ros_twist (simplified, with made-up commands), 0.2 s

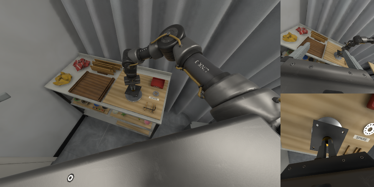R 576 -63 112, 0 0 -100, -6 -100 0, 8. L 396 426 448, 83 -47 -30, -42 -88 21, 110. Head -13 56. Camera 118 -17 714, 54 -13 -83, -23 -97 0

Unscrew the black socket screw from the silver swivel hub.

right_twist: {linear: {x: -0.001, y: -0.002, z: 0.001}, angular: {x: 0.01, y: 0.00, z: 2.04}}
right_gripper: {position: 0.000}
left_twist: {linear: {x: 0.000, y: 0.000, z: 0.000}, angular: {x: 0.00, y: 0.00, z: 0.00}}
left_gripper: {position: 0.110}
head: {pan: 0.00, tilt: 0.00}
